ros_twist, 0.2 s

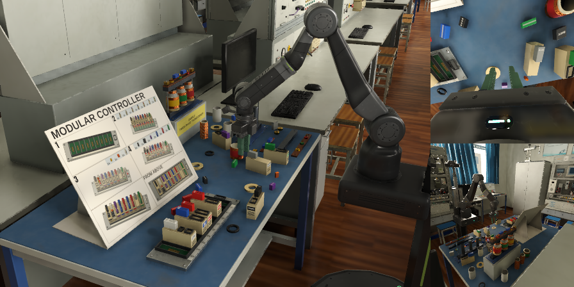R 537 118 127, 0 1 -100, -14 -99 -1, 29. Base. Camera -96 1613 886, 41 -81 -41, -89 -45 -1

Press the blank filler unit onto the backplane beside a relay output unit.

twist: {linear: {x: -0.013, y: -0.249, z: -0.035}, angular: {x: 0.03, y: 0.02, z: -0.11}}
gripper: {position: 0.029}
cmd_vel: {linear: {x: 0.000, y: 0.000}, angular: {z: 0.00}}
